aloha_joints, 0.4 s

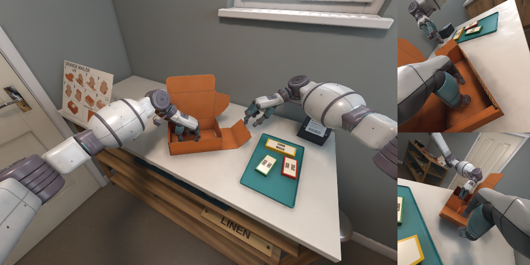R joints 90 42 -70 53 135 -85 -92, 808 -284 971, -4 40 -92, -9 91 40, 19, tips 21 31 153, 23 86 155, 9 54 93. L joints 81 29 -62 81 88 -69 -46, 761 21 904, 1 0 -100, -6 100 0, 21, tips 21 -29 154, 22 -88 155, 8 -54 93. Torso joints 492. Base. Head -2 42. Camera 190 -3 1465, 75 -3 -66, -4 -100 0
[1.406, 0.514, -1.081, 1.420, 1.532, -1.210, -0.808, 0.18, 0.021, -0.029, 0.154, 0.022, -0.088, 0.155, 0.008, -0.054, 0.093, 1.575, 0.741, -1.220, 0.933, 2.362, -1.476, -1.614, 0.16, 0.021, 0.031, 0.153, 0.023, 0.086, 0.155, 0.009, 0.054, 0.093, 0.492, 0.000, 0.000, 0.000, -0.042, 0.729]

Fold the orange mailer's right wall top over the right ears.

[1.403, 0.510, -1.086, 1.412, 1.526, -1.208, -0.814, 0.21, 0.021, -0.027, 0.154, 0.021, -0.091, 0.156, 0.008, -0.054, 0.092, 1.570, 0.732, -1.219, 0.927, 2.358, -1.471, -1.617, 0.10, 0.021, 0.036, 0.153, 0.023, 0.082, 0.155, 0.009, 0.053, 0.092, 0.491, 0.000, 0.000, 0.000, -0.042, 0.729]
